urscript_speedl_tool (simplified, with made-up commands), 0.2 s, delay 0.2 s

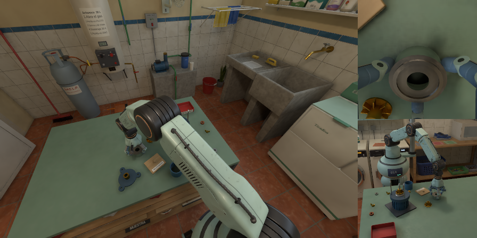R -259 722 442, 0 100 0, -93 0 36, 65, tips 0 -41 147, 36 22 146, -34 20 147. Base. Camera 1573, 0 71 70, 100 0 0

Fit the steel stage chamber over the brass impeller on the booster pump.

speedl(in_tool([-0.022, -0.015, -0.250, 0.00, 0.00, 0.00]), a=5)
rq_move(164)
set_thumb([0.000, 0.000, 0.000])
set_index([0.000, 0.000, 0.000])
set_middle([0.000, 0.000, 0.000])
set_base([0.000, 0.000, 0.00])
